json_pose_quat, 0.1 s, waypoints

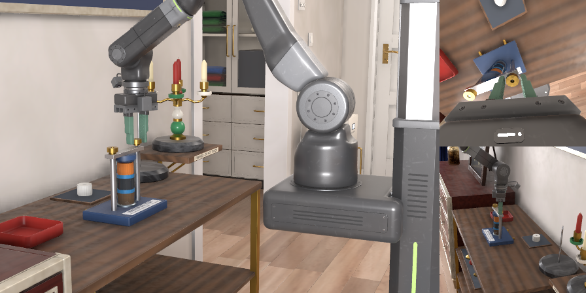R 590 -21 191, 0 0 -100, -32 -95 0, 34. Base. Camera -297 1435 476, 40 -90 -18, -91 -41 0
{"arm": {"position": [0.590, -0.021, 0.191], "rotation": [0.001, -0.987, 0.161, 0.002], "gripper": 0.034}, "base": [0.000, 0.000, 0.000]}

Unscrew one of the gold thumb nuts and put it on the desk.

{"arm": {"position": [0.590, -0.020, 0.191], "rotation": [0.001, -0.885, 0.466, 0.002]}}
